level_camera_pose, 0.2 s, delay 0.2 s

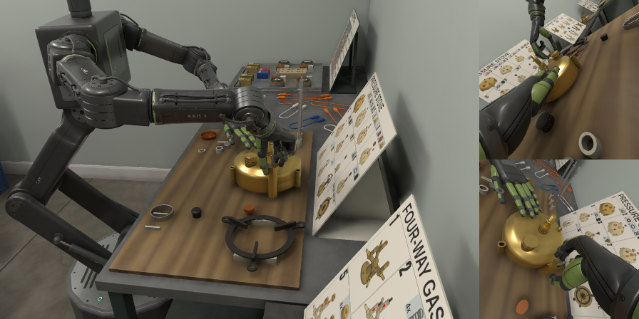R 55 493 902, 0 100 1, 62 -1 79, 38, tips 14 20 124, 24 73 125, 6 73 125, -10 40 66, -21 39 60. L -28 572 1128, 18 92 -35, -41 40 82, 30, tips 55 -104 74, 27 -144 97, 5 -154 101, -17 -146 97, -40 -123 85. Base. Camera 601, -3 46 89, 100 5 0
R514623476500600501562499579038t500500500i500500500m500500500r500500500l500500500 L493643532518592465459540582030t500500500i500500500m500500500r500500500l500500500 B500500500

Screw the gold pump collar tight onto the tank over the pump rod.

R514623476499600500562500578016t501512500i500488500m500489500 L492647533515595471456532584015i500501501m501529522r500501500
